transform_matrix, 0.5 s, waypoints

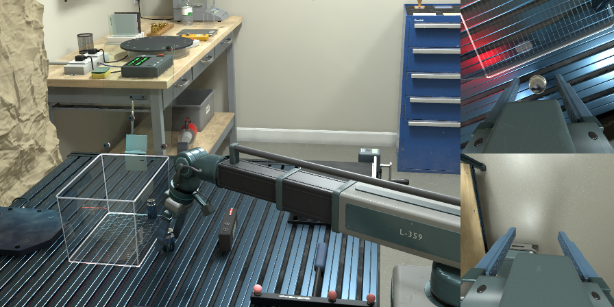R 794 -169 12, 0 0 -100, 0 -100 0, 80. L 383 845 28, 11 35 -93, 96 -29 0, 66. Camera -1067 350 821, 91 21 -35, 21 -98 -4
right matrix: 1.000 0.000 -0.002 0.794 0.000 -1.000 -0.001 -0.169 -0.002 0.001 -1.000 0.012; gripper: 0.080
left matrix: 0.266 0.958 0.105 0.383 0.893 -0.286 0.347 0.845 0.363 0.002 -0.932 0.028; gripper: 0.066

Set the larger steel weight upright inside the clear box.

right matrix: 1.000 0.000 -0.001 0.793 0.000 -1.000 0.000 -0.169 -0.001 0.000 -1.000 0.012
left matrix: 0.267 0.958 0.104 0.382 0.895 -0.286 0.342 0.845 0.357 0.002 -0.934 0.027; gripper: 0.000
